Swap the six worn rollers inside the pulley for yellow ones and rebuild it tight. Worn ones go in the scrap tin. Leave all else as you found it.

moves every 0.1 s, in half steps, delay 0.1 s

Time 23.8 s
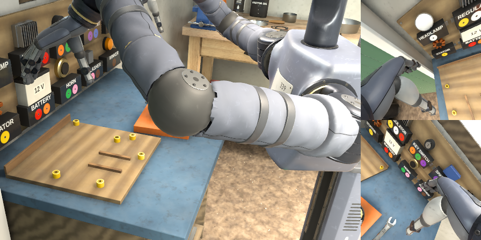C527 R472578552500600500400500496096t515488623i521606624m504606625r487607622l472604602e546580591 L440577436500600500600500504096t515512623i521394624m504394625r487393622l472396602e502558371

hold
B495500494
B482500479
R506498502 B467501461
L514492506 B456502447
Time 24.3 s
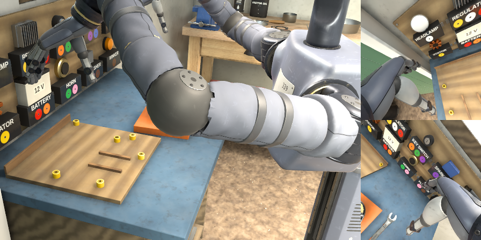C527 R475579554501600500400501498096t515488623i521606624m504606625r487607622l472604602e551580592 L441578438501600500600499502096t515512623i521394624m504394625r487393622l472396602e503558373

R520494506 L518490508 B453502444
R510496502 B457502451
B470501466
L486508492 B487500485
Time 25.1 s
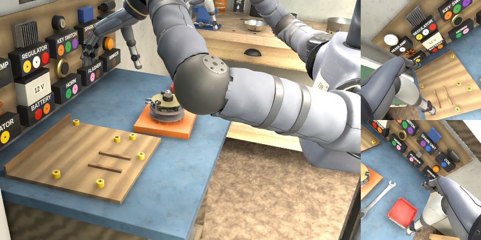C527 R518579573500600500401500516096t515488623i521606624m504606625r487607622l472604602e599580596 L463577465500600500599500483096t515512623i521394624m504394625r487393622l472396602e511558389

hold
hold
hold
hold
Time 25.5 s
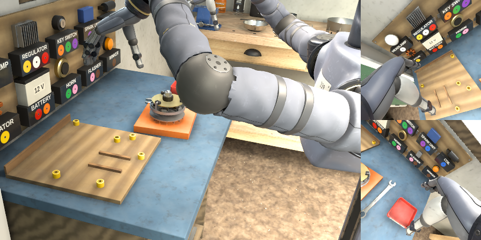C527 R518578573500600500401500516096t515488623i521606624m504606625r487607622l472604602e599580596 L463577465500600500599500483096t515512623i521394624m504394625r487393622l472396602e511558389

hold
hold
Ri499500500m500493500r500499500
Ri497500500m500467494r500480501l501492504
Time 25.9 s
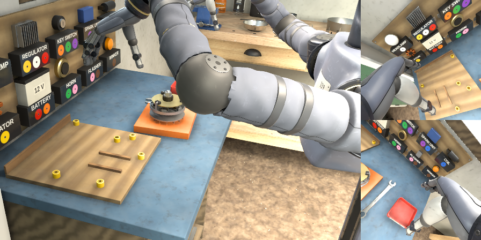C527 R518578573500600500401500516096t515488623i521606624m504606625r487607622l472604602e599580596 L464577465500600500599500483096t515512623i521394624m504394625r487393622l472396602e511558389

Ri495500500m501445473r501448487l503463506
Rm502451457r502439457l507439486
Ri497500500m502475462r502461448l506449460
Rm501493480r502488463l504476457
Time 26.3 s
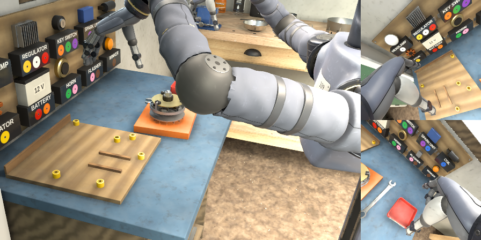C527 R518578573500600500401500516072t515488623i516604624m505547590r489544592l477550598e599580596 L463577465500600500599500483096t515512623i521394624m504394625r487393622l472396602e511558389

Rm500498493r501499489l500497472
Rm500499495r500500498l500500492
R500500498500502500500t500504501i500492501m500500496r500500497l500501496
R496504490500508500500t500512501i500484501 L502492498
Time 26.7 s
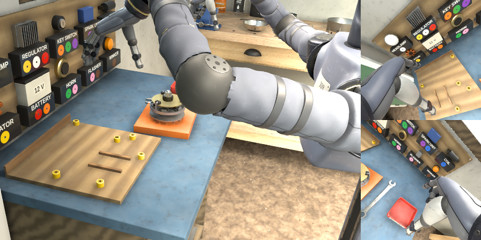C527 R518578573500600500401500516071t515488623i515605624m506543577r490540570l479539562e599580596 L463577465500600500599500483096t515512623i521394624m504394625r487393622l472396602e511558389

R492510478500516500500t500513501i500485501 L502486494
R486514466500528500500t500513500i500487500 L502478492500498500500
R480520454500536500500t500512500i500487500 L502472490
R476526444500544500500t500513500i500488500 L504466488500498500500
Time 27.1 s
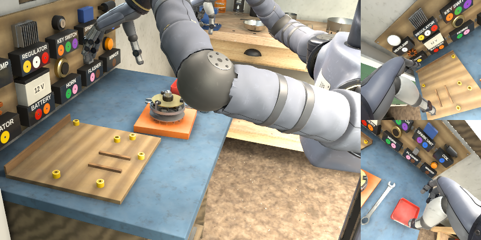C527 R517580569500600500404500528048t515502624i515587625m506544574r490540566l478539560e595581596 L464574464500600500599500484096t515512623i521394624m504394625r487393622l472396602e512557389

R474528438500550500500t500512500i500488500e426490482 L506462486500498500500
R474528438500550500500t500511500i500495500e428476476 L506456484500498500500e506486496
R476528440500550500500t500509500i500495500e436458474 L506454482500496500500e510478498
R476530438500550500500t500503499i500493499r500500499l500500499e444434472 L506450482e512472500
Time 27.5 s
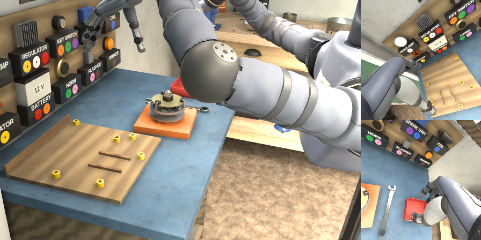C527 R511587555500600500422500563024t515519624i515573625m506544574r490540566l478539560e580579592 L465565461500600500599500486096t515512623i521394624m504394625r487393622l472396602e513553388

R474530438500552500500t500499500i500499500l501500500e446414464 L506444480500498500500e512470502
R474534438500552500500t500503499i500496499e442412452 L508442480500496500500
R474536438500552500500t501516497i502487497m500500498r500501498l500500498e436424442 L508444478
R474536438498554500500t500500501i500501500m501500500r500500501l500499500e432434432 L506444480500496500500
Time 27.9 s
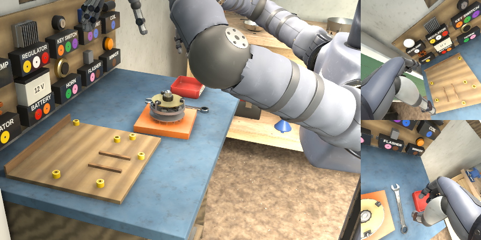C527 R505594541500600500451500587018t515523624i516568625m506544574r490540566l479539560e567563584 L466553457500600500599500488096t515512623i521394624m504394625r487393622l472396602e515547389

R474538438500554500500t500497501m500500501r500500501e432448426 L506446482
R474538438500552500500l500500501e434462422 L506452484500498500500e522462500
R476540438500550500500e438474420 L506458484500498500500e522462500
R478540444498546500500e448478424 L504462486
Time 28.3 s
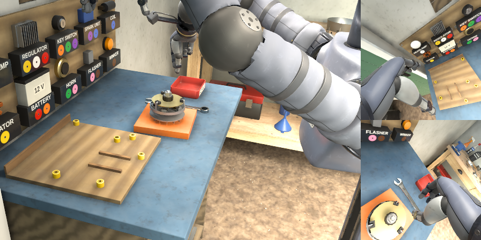C527 R499602528500600500488500599018t515523624i516570625m506544574r490540566l479539560e553551568 L467542453500600500600500490096t515512623i521394624m504394625r487393622l472396602e519540389

R480540450498540500500e458478428 L504468490500498500500
R484536464500530500500e472480444 L504474492
R492532478500520500500e482486460 L502482494e510484500
R496520490e492492480 L502488496
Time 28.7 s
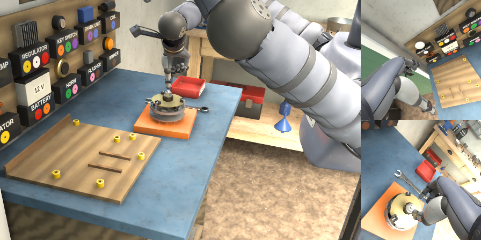C527 R496610519500600500515500599018t515523624i516570625m506544575r490540566l479539560e543547553 L468536451500600500600500491096t515512623i521394624m504394625r487393622l472396602e521535390

hold
hold
R500500502500500500500
R500500500t500502500i500499500
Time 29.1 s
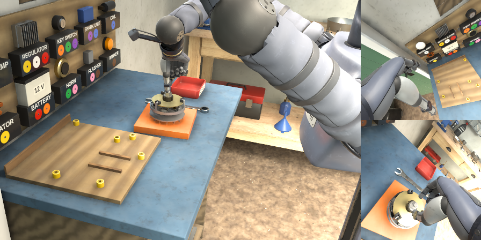C527 R495612518500600500517500599018t515523624i516570625m506544575r490540566l479539560e542546550 L468535450500600500600500491096t515512623i521394624m504394625r487393622l472396602e522533389

R500514500500504500500t500505500i500497500e500498496
R500530502500506500500e498496490
R500530502t499504500i499497500e498496490
R500518500500502500500t499503500i499497500
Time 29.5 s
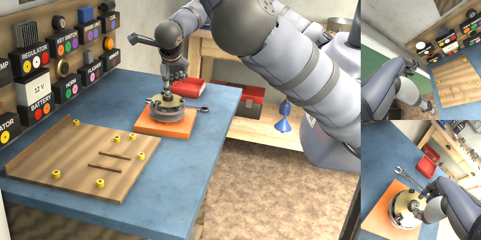C527 R495616518500600500520500598013t515528624i516567625m506543574r490540566l479539560e542545549 L468535450500600500600500491096t515512623i521394624m504394625r487393622l472396602e522534390

R500508500t500504500i500497500
Rt500499500i500496500
Ri500496500
Ri500496500
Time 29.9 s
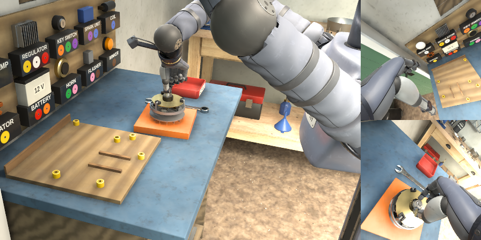C527 R495618518500600500520500598010t515529624i515564625m506543574r490540566l479539560e541545548 L468535450500600500600500491096t515512623i521394624m504394625r487393622l472396602e523534390

Ri500496500
Rt501507499i501495499m500500499r500500499
R500500498500484500500t501509498i501495498m500500497r500500498l500500498 L500500500500498500500
R500500498500462500500t501509498i501494498r500500497
R500502500500442502500i501493498m500500497l501500498
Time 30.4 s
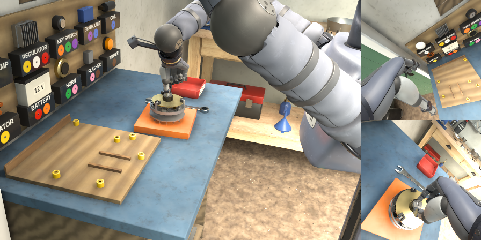C527 R495618518500600500516500599007t515530624i516561625m506544573r490540565l479539559e542545549 L468535450500600500600500492096t515512623i521394624m504394625r487393622l472396602e523534390

R500500502498428502500t500508498i501491497m500500497r500501498l501501498
R500500502500428500500t499509498i502490497m500500497r500501498l500501498
R500500500500438500500t498510498i502489497r500501498l500501498
R500500500500460500500t498512497m500500498r499501498l500500498
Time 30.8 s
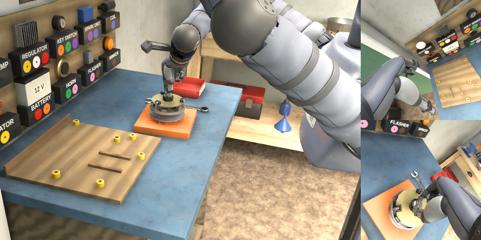C527 R495618518500600500469500595007t517530624i516560625m506544569r490541562l479540556e547544556 L468535450500600500600500492096t515512623i521394624m504394625r487393622l472396602e523533390

Rt498513496i502488496m500500498r499501498l500500498
Rt498515496i502486495m500500498r500501498
Rt498516495i503485494m500500498
Rt498514496i502486495r500500499
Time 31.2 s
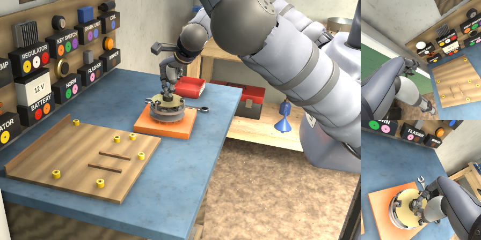C527 R495617518500600500452500588006t517531624i516560625m506544567r490542560l478540554e550544560 L468535450500600500600500492096t515512623i521394624m504394625r487393622l472396602e523533390

R500500486t500506498i501494498m500501500
R498500470t501499500i500501500m500500501r500500501
R484498474i500499500r500500501
R470500492t501497501
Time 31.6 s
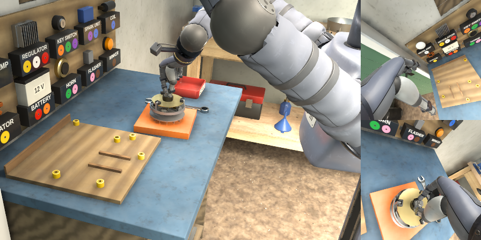C527 R495617516500600500453500588006t516533623i515566626m506544566r490542559l478540554e548544558 L468535451500600500600500492096t515512623i521394624m504394625r487393622l472396602e523533390

R488500522
R522500550t499500500i500500499m500500502r500500502l500500502
R546500542i500501500r500498503l500499504
R550500514t495503499m500500502r500498503
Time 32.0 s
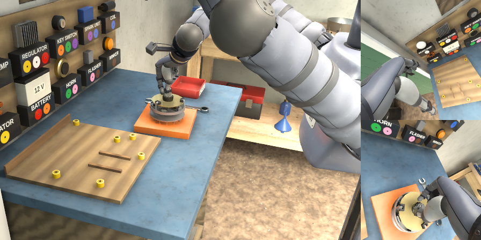C527 R493617519500600499452500588010t520528625i516561625m506544567r490542560l478540554e550545561 L468535450500600500600500492096t515512623i521394624m504394625r487393622l472396602e523533390

R520500480t492508498m500500502r500500502e494490486
R478500450t497504499m500500502r500500502l501500501e466494454
R452500458t499501500m500500502r500500502l501500501e464500454
R450500486m500500502l501500501
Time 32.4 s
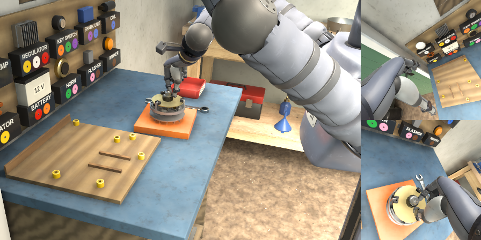C527 R497617517500600500453500588009t515531624i515567626m507544570r490541564l478539558e549544559 L469535451500600500600500492096t515512623i521394624m504394625r487393622l472396602e522533390

R484502524i501493499m500500502l500500501
R524500552i500498499m500500502r500500501
R546498542m500500502
R550502512i500501500
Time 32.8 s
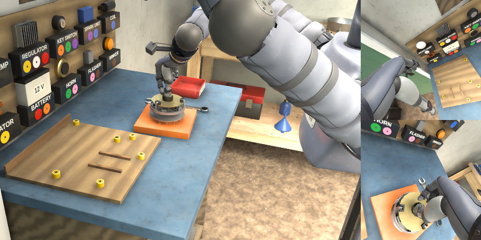C527 R493617519500600499452500588010t520528625i516562625m507544573r490540565l479539559e550545561 L468535450500600500600500492096t515512623i521394624m504394625r487393622l472396602e522533390

R520502478t492509499
R478500450e468492454
R454500460t500501500
R450500486t501499500
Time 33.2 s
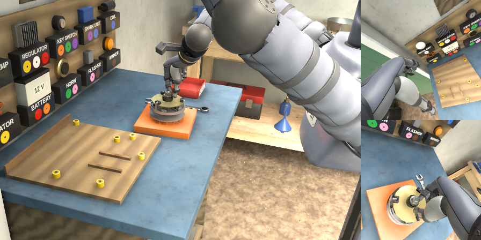C527 R497617517500600500453500588009t514531624i515567626m507544574r490540566l479539559e549544559 L469535451500600500600500492096t515512623i521394624m504394625r487393622l472396602e522533390

R484502524i501493499
R524500552i500498500
R548498542
R550500512t495503499
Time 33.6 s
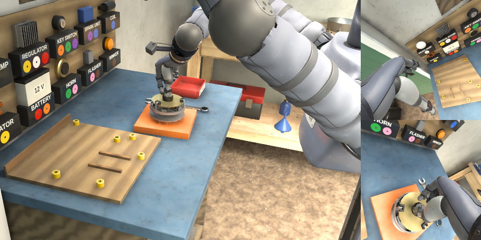C527 R492617518500600500453500588008t516530625i516563625m507544574r490540566l479539559e550545561 L468535450500600500600500492096t515512623i521394624m504394625r487393622l472396602e522533390

R518500478t492509498e494490486
R476500450t497504499e468492454
R454500460t500501500l500500501e466500456
R452500486e482506478
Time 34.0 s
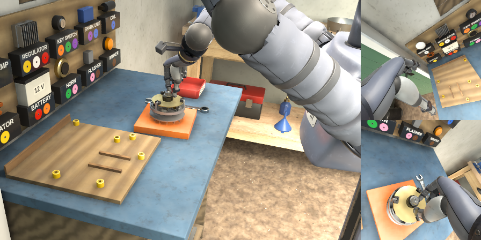C527 R497617517500600500453500588009t514531624i515567626m507544574r490540566l479539559e549544559 L469535451500600500600500492096t515512623i521394624m504394625r487393622l472396602e522533390

R484502524i501493498
R524500552i500498499
R546498542
R550500512t494503499i499501500
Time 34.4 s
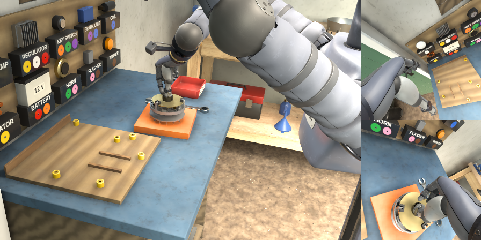C527 R493617519500600499453501588010t520528625i516562625m507544574r490540566l478539560e550545561 L468535450500600500600500492096t515512623i521394624m504394625r487393622l472396602e523534390

R520502478t492508498
R478500452t497504499e468494456
R454500460e466498456
R450500486t500500501e482504478
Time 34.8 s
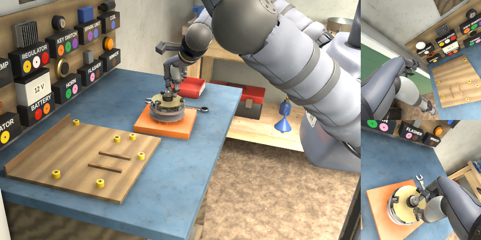C527 R497617517500600500453500588009t515531624i515566626m507544574r490540566l478539560e549544559 L469535451500600500600500492096t515512623i521394624m504394625r487393622l472396602e523533390

R484502522i501493499e508504514
R524500552i500498500e534500544
R548498542
R550500514
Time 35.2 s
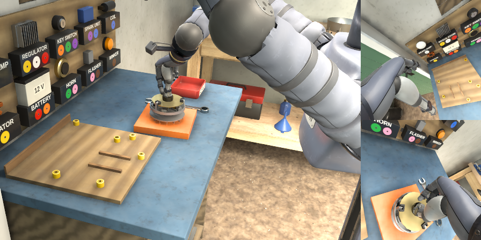C527 R493617519500600499452501588011t519527626i515562625m507544574r490540566l478539560e550544560 L468535450500600500600500492096t515512623i521394624m504394625r487393622l472396602e523533390

R518502480t492509497
R476500450t498504498
R454500458t500501500
R452500486t501499500
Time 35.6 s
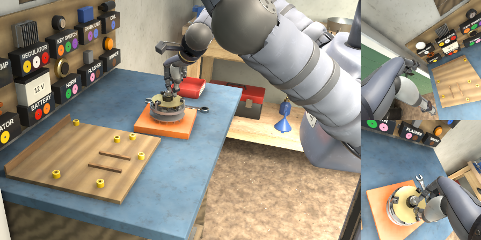C527 R497617517500600500453500588008t514532624i515566626m507544574r490540566l478539560e549544559 L469535451500600500600500492096t515512623i521394624m504394625r487393622l472396602e523533390

R484502524i501494499e508500512
R524500552t500499500
R548498540i500499500
R550500512i500501500
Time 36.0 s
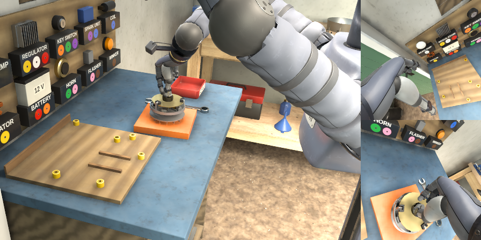C527 R493617519500600499452500588010t520528625i515563625m507544574r490540566l478539560e550544560 L468535450500600500600500492096t515512623i521394624m504394625r487393622l472396602e523533390

R520502480t492509499i500501500
R478500452
R454500460t500501500
R450500486e482502476
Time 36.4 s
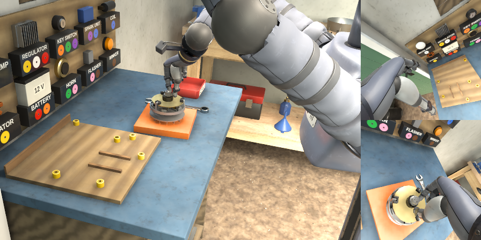C527 R497617517500600500453500588009t514531624i515567626m507544574r490540566l478539560e549544559 L469535451500600500600500492096t515512623i521394624m504394625r487393622l472396602e522533390

R484502522i501493499e508498510
R524498550i500498500
R548498542
R550500514
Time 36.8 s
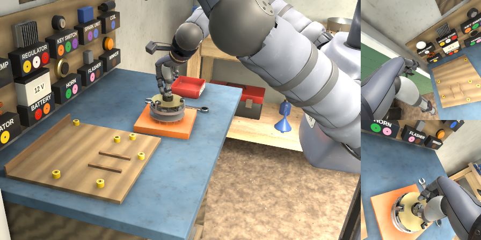C527 R493617519500600499453500588010t520528625i516563625m507544574r490540566l478539560e550544560 L468535450500600500600500492096t515512623i521394624m504394625r487393622l472396602e523533390

R518502480t492508498
R476500450
R454500458t500501500
R452500486e482502476
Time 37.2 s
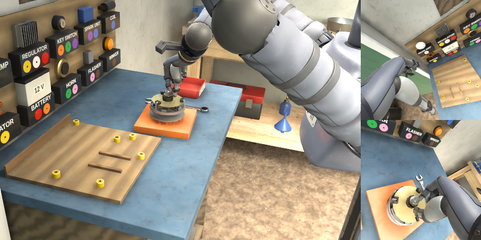C527 R497617517500600500453500588009t514531624i515567626m507544574r490540566l478539560e549544559 L469535451500600500600500492096t515512623i521394624m504394625r487393622l472396602e522533390

R484502524i501493498e508500512
R524500552i500498499e534498544
R548498542
R550502514i500501500
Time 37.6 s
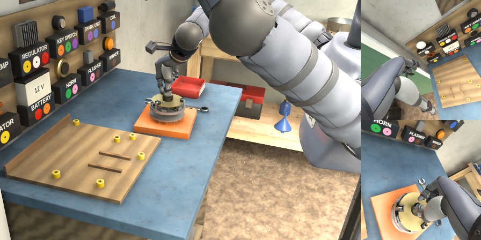C527 R493616519500600499452501588010t520528625i515562625m507544574r490540566l478539560e550544561 L468535450500600500600500492096t515512623i521394624m504394625r487393622l472396602e523533390

R520502480
R478500450t497504499
R454500458t499501500
R450500486
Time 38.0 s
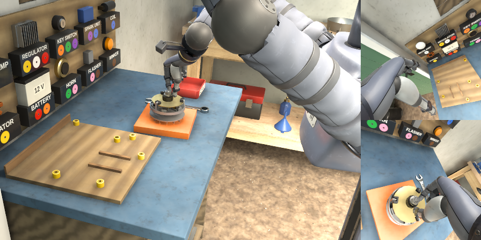C527 R497616517500600500453500588009t515531625i515566626m507544574r490540566l478539560e549544559 L469535451500600500600500492096t515512623i521394624m504394625r487393622l472396602e522533390

R482502522i501493499e508500512
R524500550t501500500i500498500e534496542
R548498542e538494544
R552500516
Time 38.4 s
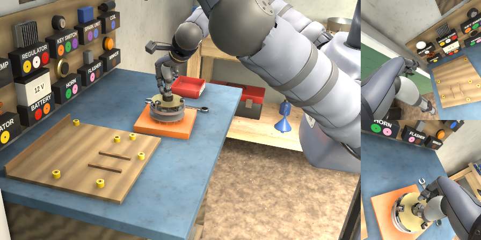C527 R492617518500600500453500588008t515530625i516563625m507544574r490540566l478539560e550544560 L468535450500600500600500492096t515512623i521394624m504394625r487393622l472396602e523533390

R536502502t492508498
Rt497504499
Rt499501499
hold
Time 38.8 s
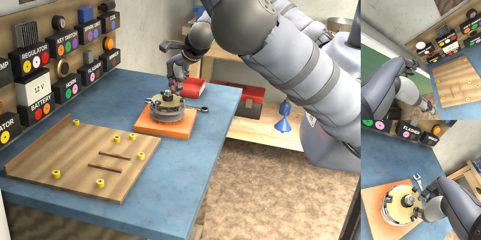C527 R500617521500600499453500588007t515531624i515563625m507544574r490540566l478539560e553544564 L468535450500600500600500492096t515512623i521394624m504394625r487393622l472396602e522533390

Rt501499500
hold
R494500490
R474500464
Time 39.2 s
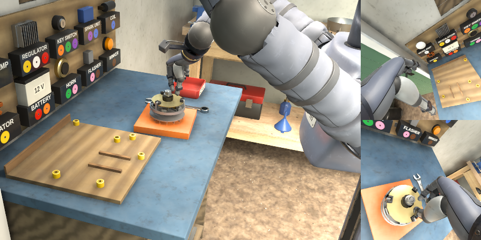C527 R500617521500600500453500588007t515531624i515563625m507544574r490540566l478539560e553544564 L468535450500600500600500492096t515512623i521394624m504394625r487393622l472396602e522533390

R458498452
R452500474
R466502504
R504502540i501496499e522498528
